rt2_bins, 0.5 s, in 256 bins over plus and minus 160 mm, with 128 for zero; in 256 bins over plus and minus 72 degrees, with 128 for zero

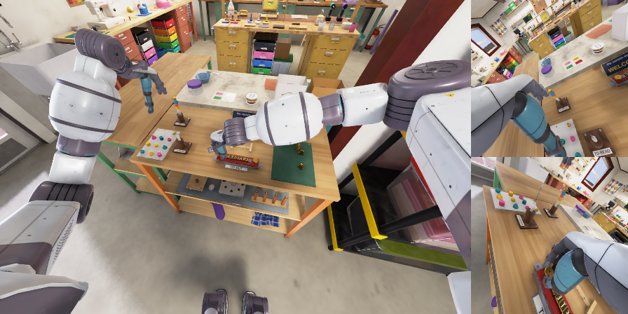R 647 105 889, -1 0 -100, 85 53 -1, 15, tips 21 40 152, 34 76 154, 8 76 154. L 763 381 1098, 0 0 -100, -100 0 0, 119, tips 21 13 152, 30 -130 154, 6 -130 154. Base. Camera 167 4 1477, 62 4 -79, 6 -100 0

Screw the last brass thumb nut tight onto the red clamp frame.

0 128 128 128 127 128 102 254 129 131 126 128 126 127 128 126 127 128 128 128 128 128 128 0 128 128 128 128 128 128 128 128 128 128 128 128
